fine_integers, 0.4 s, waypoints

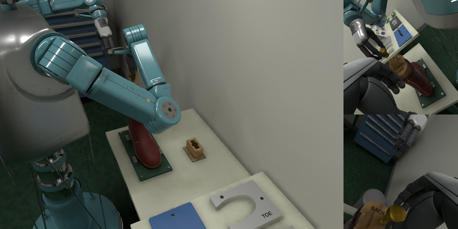R 374 -116 373, 0 1 -100, 63 78 0, 30, tips 16 24 124, 21 68 126, 4 69 125. L 421 110 382, 0 0 -100, 26 97 0, 48, tips 15 -16 125, 21 -79 125, 4 -78 125. Base. Camera -256 -856 924, 60 51 -62, 65 -76 1
37427,-11579,37280,-10508,-29580,-83,2971,1563,2371,12428,2147,6808,12564,399,6877,12484,42132,11012,38171,4079,31095,-49,4776,1532,-1551,12455,2080,-7877,12513,397,-7778,12480,0,0,0

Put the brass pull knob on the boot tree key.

37478,-11441,36114,-10517,-29571,-109,1476,1663,4171,11928,2092,5534,12147,420,6312,12300,42133,11024,38164,4076,31097,-52,4817,1502,-1520,12414,2082,-7943,12514,401,-7783,12476,-3,11,1
